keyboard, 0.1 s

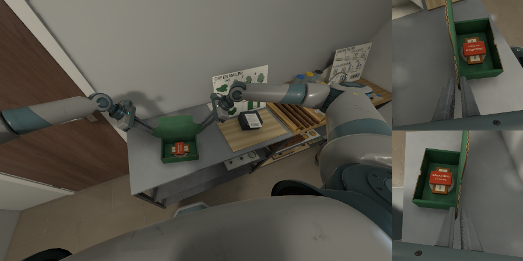R 42 577 445, -53 85 -5, -8 1 100, 11. L -245 577 411, 52 85 7, 15 -1 -99, 12. Base. Head -14 54. Camera 736, 0 82 58, 100 0 0

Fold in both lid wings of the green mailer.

R> r1 s6 e6 x3 L> d3 s6 q6 x3
